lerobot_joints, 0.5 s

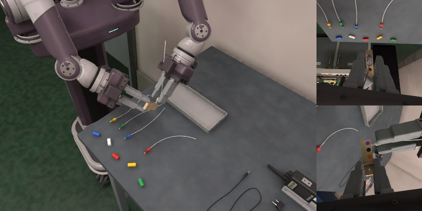R joints -4 -3 76 74 112 40 -87, 516 -23 175, 57 64 -52, -11 69 72, 19. L joints 0 31 27 87 -114 -49 40, 512 38 162, 13 -68 -72, 99 7 11, 20. Torso joints 761. Camera 930 -256 720, -53 37 -76, 56 83 1
{"right_j1.pos": -4.1, "right_j2.pos": -2.7, "right_j3.pos": 76.2, "right_j4.pos": 74.2, "right_j5.pos": 112.0, "right_j6.pos": 39.8, "right_j7.pos": -87.2, "right_grip.pos": 20, "left_j1.pos": 0.1, "left_j2.pos": 31.2, "left_j3.pos": 26.9, "left_j4.pos": 86.5, "left_j5.pos": -114.4, "left_j6.pos": -48.5, "left_j7.pos": 39.8, "left_grip.pos": 21, "t1.pos": 760.6}

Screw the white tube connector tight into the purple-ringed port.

{"right_j1.pos": -4.1, "right_j2.pos": -2.7, "right_j3.pos": 76.2, "right_j4.pos": 74.3, "right_j5.pos": 112.0, "right_j6.pos": 39.8, "right_j7.pos": -87.2, "right_grip.pos": 0, "left_j1.pos": 0.3, "left_j2.pos": 35.9, "left_j3.pos": 17.9, "left_j4.pos": 92.2, "left_j5.pos": -113.4, "left_j6.pos": -48.3, "left_j7.pos": 106.6, "left_grip.pos": 21, "t1.pos": 760.6}
